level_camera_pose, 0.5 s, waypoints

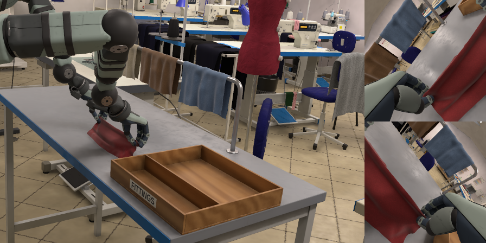R -94 485 1303, 10 99 8, 76 -13 64, 0, tips 14 38 102, 18 50 105, 4 48 104, -11 45 102. L -229 486 1488, 11 99 6, -84 12 -53, 0, tips 13 -37 103, 18 -49 105, 4 -46 105, -10 -43 102. Base. Camera 1354, 3 30 95, 100 -9 0
R476621576510599508576487564000t500500500i500500500m500500500r500500500 L443621622511599506416512447000t500500500i500500500m500500500r500500500 B500500500

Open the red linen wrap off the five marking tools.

R477621575510599508576487564000t501513494i499490496m499496499r500501500 L442622623510599506416512447000t501486493i499511496m500504498
